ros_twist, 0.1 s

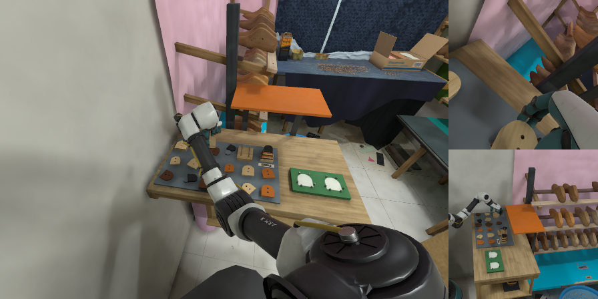R 608 -301 112, 0 0 -100, 81 -58 0, 56, tips 15 11 124, 24 82 126, 6 83 125, -10 43 56, -22 42 51. Base. Head -31 44. Camera 63 -46 624, 62 -38 -69, -52 -85 0

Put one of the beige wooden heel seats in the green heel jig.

twist: {linear: {x: -0.189, y: -0.152, z: 0.000}, angular: {x: 0.03, y: 0.02, z: 0.35}}
gripper: {position: 0.041}
thumb: {thumb_x: 0.000, thumb_y: 0.000, thumb_z: 0.000}
index: {index_x: 0.000, index_y: 0.000, index_z: 0.000}
middle: {middle_x: 0.000, middle_y: 0.000, middle_z: 0.000}
ring: {ring_x: 0.000, ring_y: 0.000, ring_z: 0.000}
little: {little_x: 0.000, little_y: 0.000, little_z: 0.000}
cmd_vel: {linear: {x: 0.000, y: 0.000}, angular: {z: 0.00}}
head: {pan: 0.00, tilt: 0.00}
